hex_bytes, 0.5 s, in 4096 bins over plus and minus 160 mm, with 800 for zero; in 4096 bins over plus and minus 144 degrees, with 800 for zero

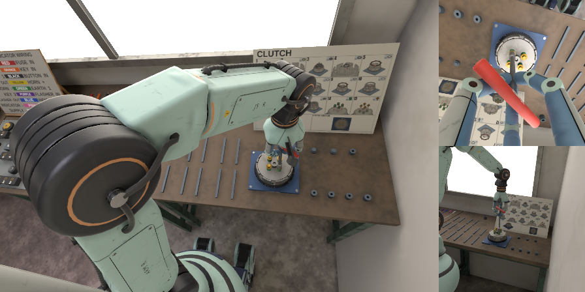R 65 599 301, 0 100 0, -91 0 43, 5, tips 0 -9 146, 10 6 146, -9 5 146. Base. Camera 810, -16 87 47, 98 18 0

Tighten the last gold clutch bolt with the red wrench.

8147FD802800801B32FFF800800800800800800800800800800800800
